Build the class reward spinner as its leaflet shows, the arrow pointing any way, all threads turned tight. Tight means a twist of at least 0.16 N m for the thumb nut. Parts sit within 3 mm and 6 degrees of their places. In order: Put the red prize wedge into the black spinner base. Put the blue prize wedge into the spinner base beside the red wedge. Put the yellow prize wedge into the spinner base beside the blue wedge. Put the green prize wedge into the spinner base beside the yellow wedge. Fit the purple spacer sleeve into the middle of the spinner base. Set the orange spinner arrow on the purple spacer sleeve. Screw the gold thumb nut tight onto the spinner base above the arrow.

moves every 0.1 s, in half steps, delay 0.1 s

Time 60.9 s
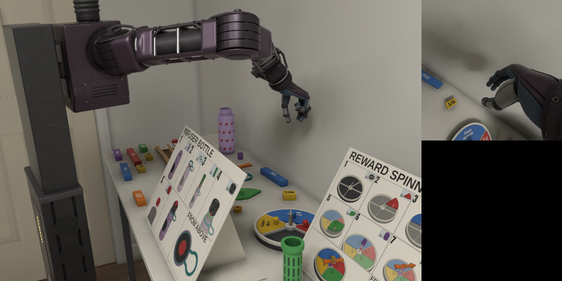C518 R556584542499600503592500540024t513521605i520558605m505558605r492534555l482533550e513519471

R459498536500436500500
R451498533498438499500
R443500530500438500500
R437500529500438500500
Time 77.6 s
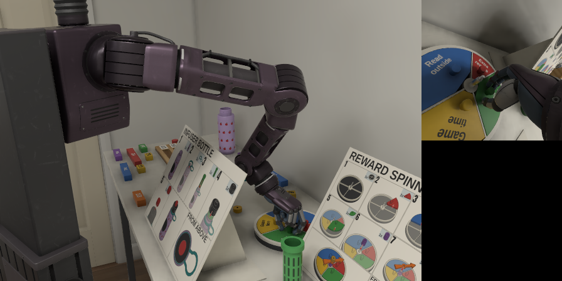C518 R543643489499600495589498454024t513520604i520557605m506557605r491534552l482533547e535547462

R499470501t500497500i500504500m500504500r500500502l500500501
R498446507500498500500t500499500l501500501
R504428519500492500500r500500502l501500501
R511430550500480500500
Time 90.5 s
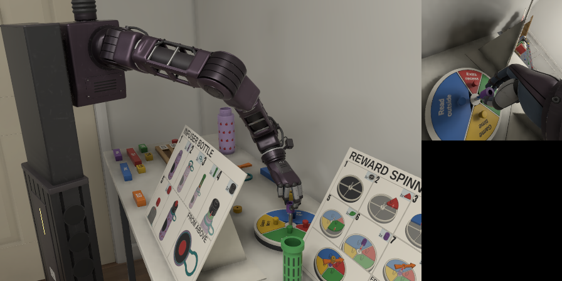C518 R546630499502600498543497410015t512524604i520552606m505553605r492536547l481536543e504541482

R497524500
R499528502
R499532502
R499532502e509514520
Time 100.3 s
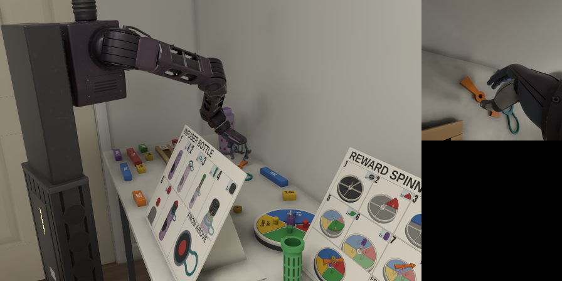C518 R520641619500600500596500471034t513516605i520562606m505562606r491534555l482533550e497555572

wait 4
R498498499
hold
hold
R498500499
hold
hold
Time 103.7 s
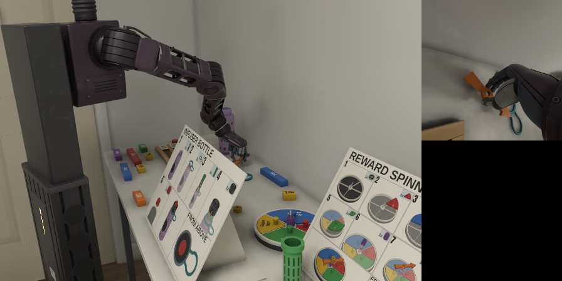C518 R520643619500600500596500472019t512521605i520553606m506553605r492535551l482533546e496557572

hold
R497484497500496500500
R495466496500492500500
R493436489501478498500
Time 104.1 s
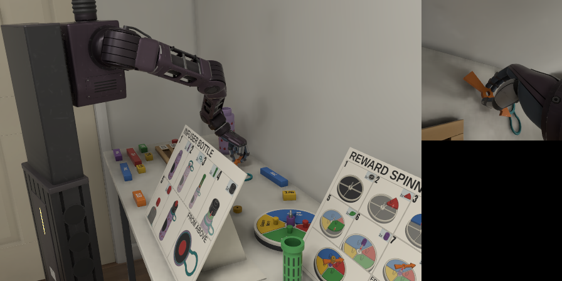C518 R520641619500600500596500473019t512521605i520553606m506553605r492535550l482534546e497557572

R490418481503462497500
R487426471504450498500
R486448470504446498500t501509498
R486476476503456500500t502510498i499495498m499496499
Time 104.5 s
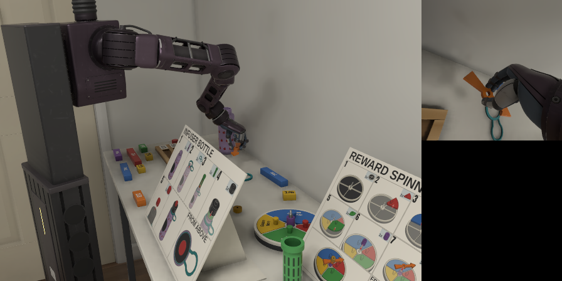C518 R518628615501600502600499499019t512521605i520553606m506553605r492535550l482534546e507544563

R490490484501468498500r500501499l500500499
R492498494
Rt501508499i500495499m500498499
hold
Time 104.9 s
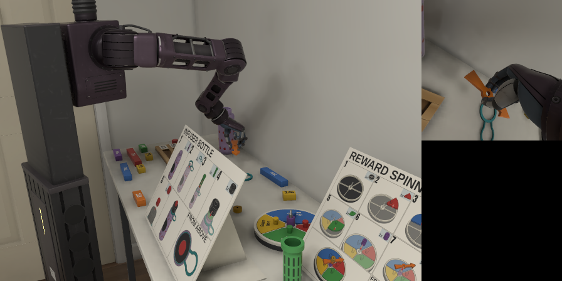C518 R517626612501600504598498518019t513521605i520553605m505552606r492535550l482534545e512540557

Rt500508498r500499501l500500501
Rt500508498m500497499
B499498500
B497492500
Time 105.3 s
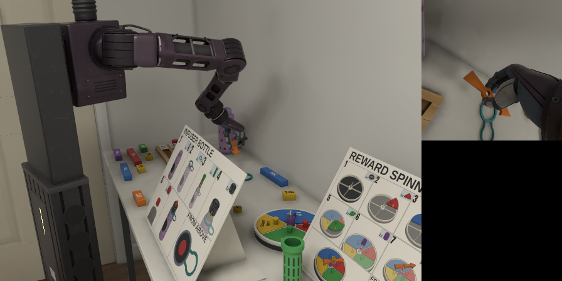C518 R517626612501600504598498517019t513521605i521553606m505553605r492535550l482534546e512540557

B495483501
B492474502
B489465502
B486458502
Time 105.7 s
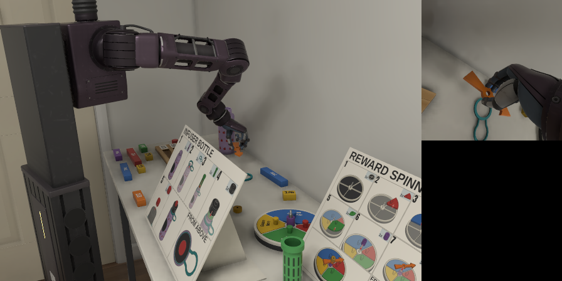C518 R519626605501600503598498518019t512521605i521553606m505553606r492535551l482534546e514540551

B483450503
B482445503
B480440503
B479436503
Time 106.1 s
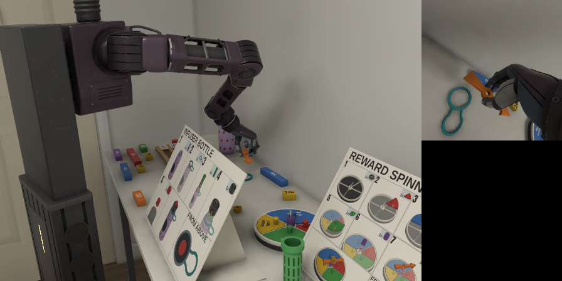C518 R526626585501600504598498518019t512521605i521553606m505553606r492535551l482534546e520540533

B478433504
B478432504
B478432504
B478433504
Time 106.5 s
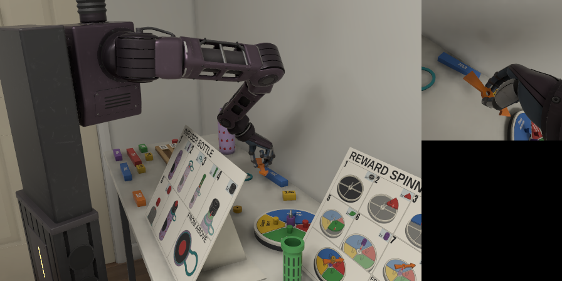C518 R536626559501600504598498519019t512521605i521553606m505553606r492535551l482534546e530540507

B479435504
B480440503
R496500502500498500500 B481444503
B484451503
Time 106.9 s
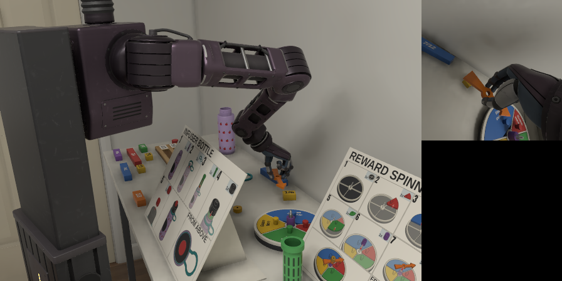C518 R545626534501600504598498520019t512521605i521553606m505553606r492535551l482534546e540540482

R496500502500500500500 B486457502
B489465502
B491474501
R497498503t502508499 B494482501
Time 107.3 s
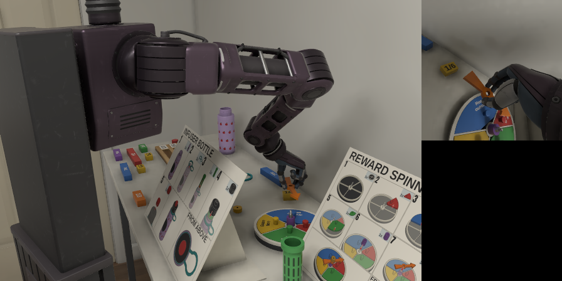C518 R551626518501600504598498521019t512521605i521553606m505553606r492535551l482534546e547540465

hold
hold
hold
hold
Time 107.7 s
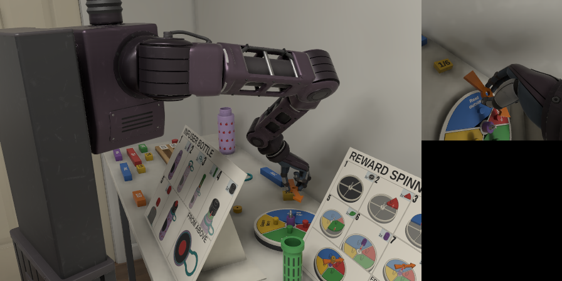C518 R552626516501600504598498521019t513521605i521553606m505552605r492535551l482534546e549540460

hold
hold
hold
hold
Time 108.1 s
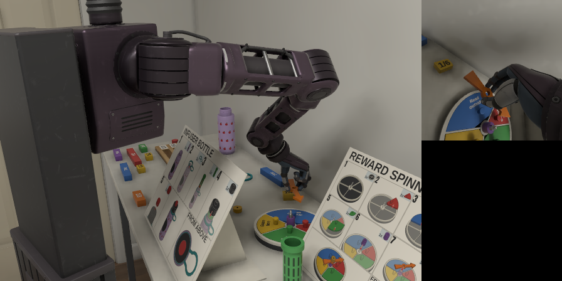C518 R552626515501600504598498521019t513521605i521553606m505552605r492535551l482534546e549540460

R497484500500498500500
R497466497500494500500
R495438490499484499500
R492416482499472499500e522430461
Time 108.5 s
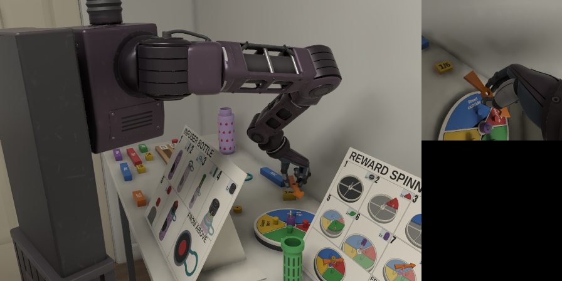C518 R552622515501600504597499524019t513521605i521553606m505552605r492535551l482534546e550538459

R487398475499460499500
R486396471499452499500t500508498i498494498
R484416470497448497500t500509498r500500499e521452414
R486450471497448497500t500510498l501500499e518494411
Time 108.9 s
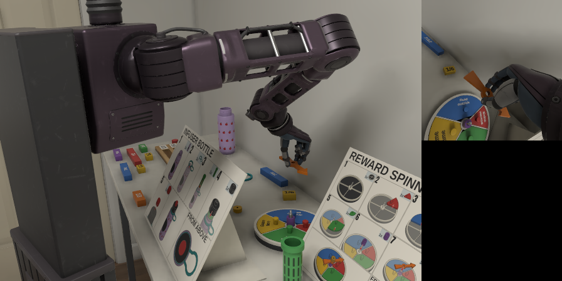C518 R550605511501600503589498546019t513521605i521553606m505552605r492535551l482534546e554523449

R489506471499448499500r500501499e514538419
R489556471500448497500r500501499l500501499
R487592470500446497500t501509498e503574446
R487604470500448497500t501510498e497580452
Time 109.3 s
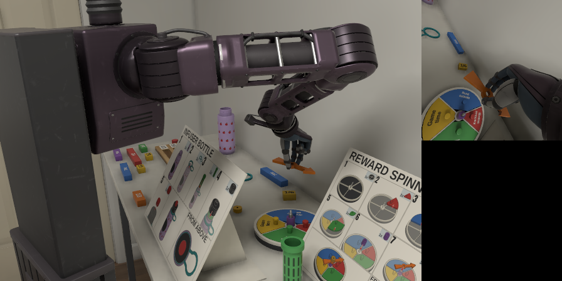C518 R548606504502600503564497577018t512521605i520553606m505552605r492535549l482534545e557527433

R490606472500454497500
R490600475500460497500
R492578485499472499500
R494550492500486500500
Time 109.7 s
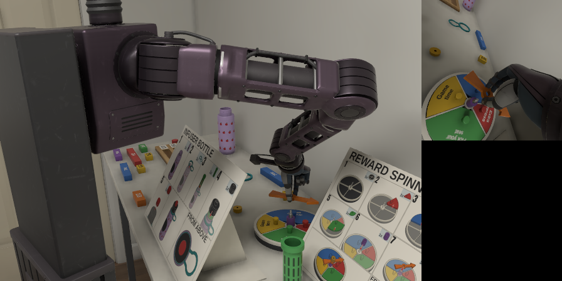C518 R546626499502600503538496593018t512521605i520553606m505552605r492535549l482535545e556541427

R497524497
Rt501508498i499495499
Rr500500501
Rl501499501
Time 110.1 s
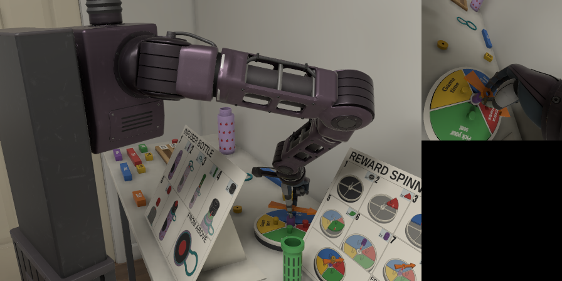C518 R546631498502600503534496594019t512521605i520553606m505552606r492535549l482535545e555545426

Rr500499501
hold
hold
R497498503
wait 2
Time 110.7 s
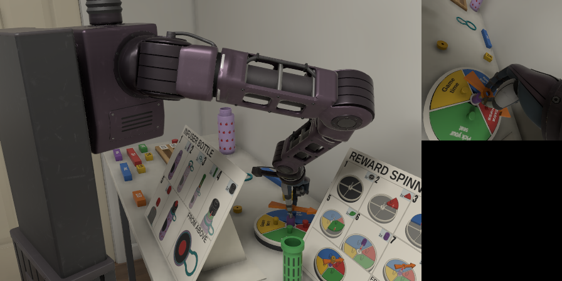C518 R546631499502600503534496594019t513521605i520553606m505552606r492535550l482534546e555545426

hold
R500510500501498501500
R501522501503498503500
R500524500
R499520499
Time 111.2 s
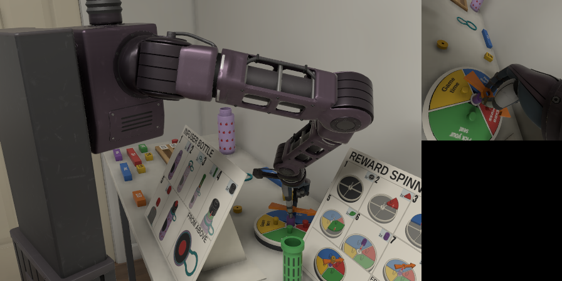C518 R546633499501600504534496594019t513521605i520553606m505552606r492535550l482534546e555547426

R497516500
R497518500
Ri500494498
Rt501509498
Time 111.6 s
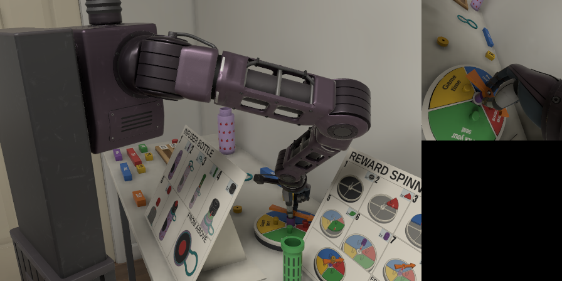C518 R546636499501600505534495594019t512521605i520553606m505553606r492535550l482534546e554550426

R499500501500500500500t500507498
Rm500498499
Rt501508499
Rt501507499i499496499
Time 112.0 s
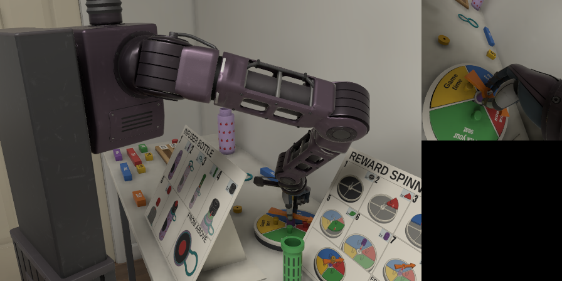C518 R546637499501600505534495594019t512521605i521552606m505552605r492535550l482534546e554550426

Rt501503500i500498500m500499500
Rt500499500i500501500m500501500
Rt500497500i500503500m500503500
Rt500495500i500505500m500505500
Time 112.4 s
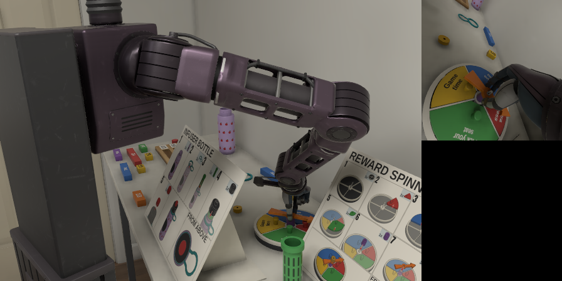C518 R546637499501600505534495594020t512520605i521553606m505553605r492535550l482534546e554550426

Rt500495499i500508499m500508500r500500502l500500501
Rt501499499r500499503l500500502
Ri499503500r500499504l500500502
R499498499t501502500l500500502
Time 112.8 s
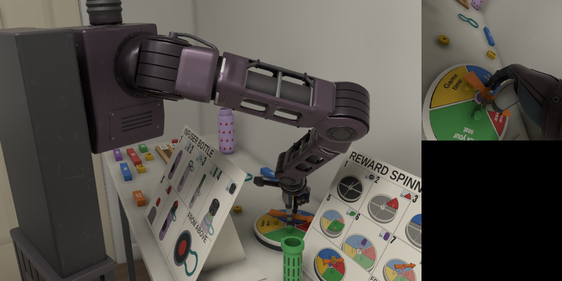C518 R546637499501600505534495594032t512515604i521560605m505560605r492534552l482533547e554550426

R499486499e504484501
R499470501t500498500i500502500m500502500r500500501l500500501
R499442507500496500500l500500501
R501418511499492501500t500498500
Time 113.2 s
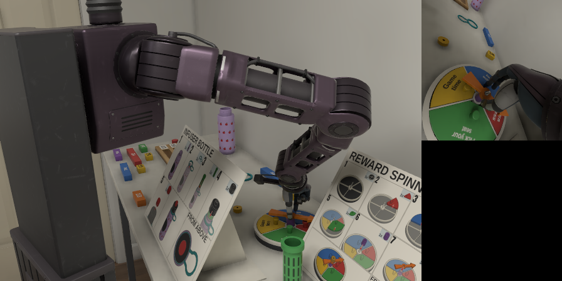C518 R546635499501600505534495594032t513517604i520561606m505562605r492534555l482533549e555548426

R507410544499476501500i500501500m500501500e513424528
R510424582497460500500l500499501e507414576
R505452617497446500500e492416638
R493476631497442500500e465422673
